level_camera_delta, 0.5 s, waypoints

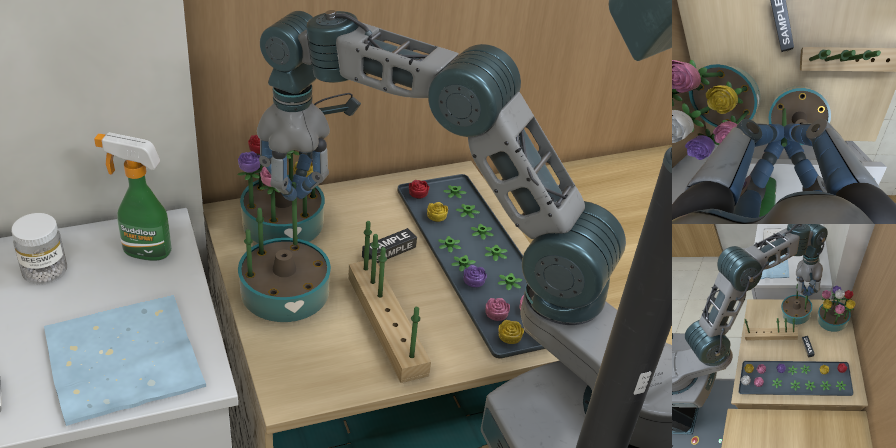R -51 869 1162, 1 100 0, -44 0 -90, 3, tips 0 -10 157, 11 0 157, 0 12 157, -12 0 157. Base. Camera 1059, 1 63 78, 100 -2 0

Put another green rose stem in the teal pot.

R498504508501501501497t500506497i491500495m500491495r508500496
